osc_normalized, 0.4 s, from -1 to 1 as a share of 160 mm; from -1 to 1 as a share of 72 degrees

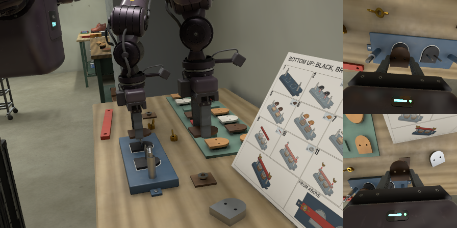R 437 -146 123, 0 0 -100, 6 -100 0, 53. L 299 19 72, 0 0 -100, 7 -100 0, 53. Base. Camera 275 -854 398, 13 94 -31, 99 -16 -7

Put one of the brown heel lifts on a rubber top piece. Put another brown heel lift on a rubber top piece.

[0.000, 0.000, 0.000, 0.000, 0.000, 0.000, 0.22, 0.002, 0.000, -0.160, 0.000, 0.000, 0.000, 0.22, 0.000, 0.000, 0.000]
